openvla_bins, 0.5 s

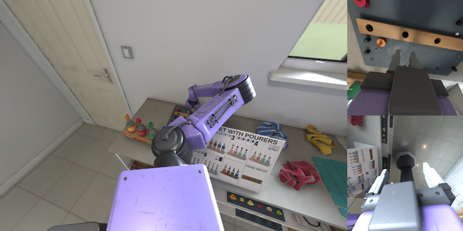R 438 271 113, 0 70 72, 9 71 -69, 94. L 130 -3 868, 0 69 72, 95 22 -21, 27. Base. Head 85 46. Camera 702, 0 -70 -72

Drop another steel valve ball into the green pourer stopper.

128 128 128 128 128 128 255 131 140 143 127 128 127 74 128 128 128 128 128
